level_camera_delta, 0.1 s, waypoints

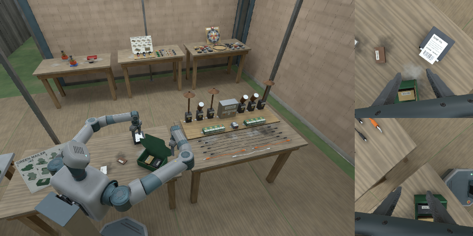R -27 1273 1034, -1 100 -2, -57 -2 -82, 72. L -400 1267 1217, -8 100 1, 43 3 90, 72. Base. Camera 1474, -1 65 76, 100 1 0

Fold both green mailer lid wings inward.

R500499500500501500500 L501505499501500500500 B500500500
